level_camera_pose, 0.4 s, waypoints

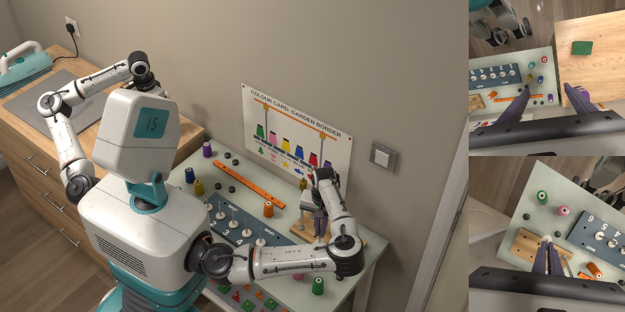R 195 1421 1066, 1 100 1, -93 1 37, 6. L -337 1228 1417, 6 100 6, -74 0 67, 90. Base. Camera 1554, -4 70 71, 100 6 0
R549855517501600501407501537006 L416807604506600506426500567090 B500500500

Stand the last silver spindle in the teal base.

R524856514500600500407500537000
